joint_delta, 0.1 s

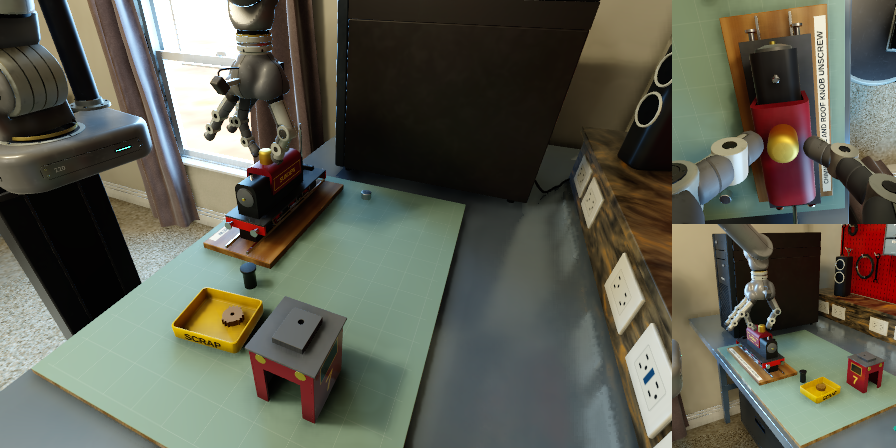R joints -14 13 15 115 -21 61 -164, 466 214 190, 0 0 -100, -100 1 0, 35, tips 0 -30 176, 30 125 157, 0 27 178, -30 124 157. Torso joints 772. Base. Camera 938 -273 456, -44 71 -55, 84 54 2

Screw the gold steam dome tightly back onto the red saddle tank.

R499500499500500500510495t500505500i500499501m500496500r500499501 B500500500
